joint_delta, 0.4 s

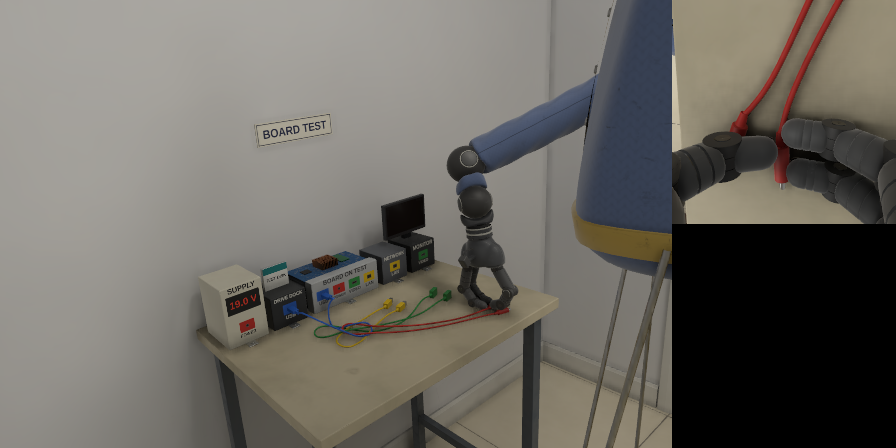R joints 37 64 -70 110 -74 -23 142, 473 -428 4, -14 3 -99, 96 -23 -14, 4, tips 0 -16 159, 15 8 160, -15 13 160. Torso joints 915. Base. Camera 53 648 585, 60 -74 -29, -79 -60 -10

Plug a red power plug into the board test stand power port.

R509499504515484501507496t500504498i500497498m500497499 B500500500
